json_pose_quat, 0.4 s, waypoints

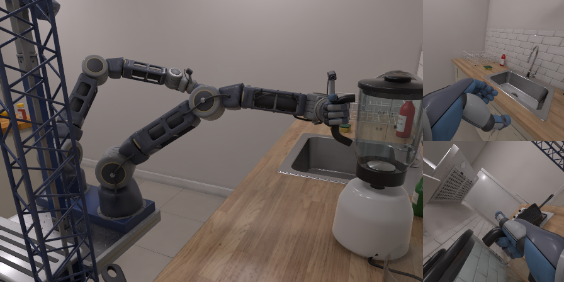R 231 -826 339, -47 -86 21, -88 46 -7, 0, tips 46 84 65, 18 32 54, 5 33 47, -10 35 49. L 693 -267 229, -33 -78 -53, -92 39 0, 43, tips 13 -11 104, 18 -67 105, 3 -67 105, -10 -68 102. Camera -488 -830 491, 85 43 -32, 44 -90 -2
{"right": {"position": [0.231, -0.826, 0.339], "rotation": [0.653, 0.301, -0.552, 0.423], "gripper": 0.000, "thumb": [0.046, 0.084, 0.065], "index": [0.018, 0.032, 0.054], "middle": [0.005, 0.033, 0.047], "ring": [-0.010, 0.035, 0.049]}, "left": {"position": [0.693, -0.267, 0.229], "rotation": [0.405, 0.485, -0.727, 0.268], "gripper": 0.043, "thumb": [0.013, -0.011, 0.104], "index": [0.018, -0.067, 0.105], "middle": [0.003, -0.067, 0.105], "ring": [-0.010, -0.068, 0.102]}}

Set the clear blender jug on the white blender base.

{"right": {"position": [0.234, -0.827, 0.323], "rotation": [0.649, 0.294, -0.556, 0.428], "index": [0.019, 0.034, 0.050], "middle": [0.004, 0.035, 0.045], "ring": [-0.010, 0.037, 0.047]}, "left": {"rotation": [0.404, 0.485, -0.728, 0.269], "gripper": 0.044}}
